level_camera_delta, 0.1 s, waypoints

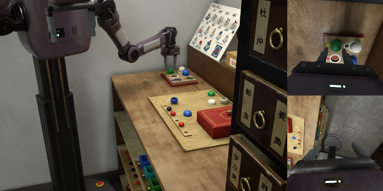R -210 180 896, 0 100 0, -80 0 -60, 110. L 147 585 1852, 0 100 0, 98 0 21, 46. Base. Camera 1521, -1 39 92, 100 4 0

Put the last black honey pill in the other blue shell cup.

R500500500500500500500 L496492445500499500490 B500500500
